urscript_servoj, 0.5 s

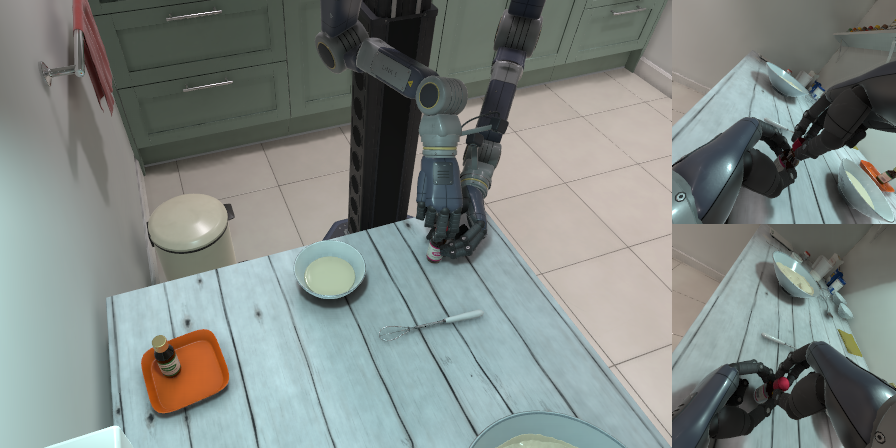R joints 34 -18 -51 104 -37 -63 40, 387 -115 86, 0 0 -100, 94 -34 0, 11, tips 16 35 123, 24 62 124, 4 60 124, -10 40 61, -21 39 55. L joints -16 -6 -24 62 3 20 74, 385 -113 47, 21 -93 -30, -98 -21 -1, 22, tips 16 -30 124, 22 -68 125, 7 -67 124, -10 -43 56, -22 -41 51. Torso joints 680. Camera 946 -524 786, -65 23 -72, 33 94 0
servoj([0.5912, -0.3145, -0.8956, 1.8224, -0.6462, -1.0985, 0.7054]) # right
rq_move(226) # right
set_thumb([0.016, 0.035, 0.123]) # right
set_index([0.024, 0.062, 0.124]) # right
set_middle([0.004, 0.060, 0.124]) # right
set_ring([-0.010, 0.040, 0.061]) # right
set_little([-0.021, 0.039, 0.055]) # right
servoj([-0.2853, -0.1050, -0.4105, 1.0767, 0.0476, 0.3568, 1.2885]) # left
rq_move(196) # left
set_thumb([0.016, -0.030, 0.124]) # left
set_index([0.022, -0.068, 0.125]) # left
set_middle([0.007, -0.067, 0.124]) # left
set_ring([-0.010, -0.043, 0.056]) # left
set_little([-0.022, -0.041, 0.051]) # left
set_torso([0.680])

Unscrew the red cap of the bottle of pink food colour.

servoj([0.5923, -0.3119, -0.8972, 1.8230, -0.6445, -1.1010, 0.7054]) # right
rq_move(255) # right
set_thumb([0.021, 0.075, 0.101]) # right
set_index([0.020, 0.037, 0.113]) # right
set_middle([0.005, 0.043, 0.116]) # right
set_ring([-0.009, 0.041, 0.058]) # right
set_little([-0.021, 0.040, 0.053]) # right
servoj([-0.2864, -0.1039, -0.4113, 1.0687, 0.0469, 0.3543, 1.2905]) # left
rq_move(235) # left
set_thumb([0.018, -0.070, 0.104]) # left
set_index([0.020, -0.043, 0.116]) # left
set_middle([0.005, -0.046, 0.115]) # left
set_ring([-0.011, -0.043, 0.055]) # left
set_little([-0.021, -0.041, 0.052]) # left
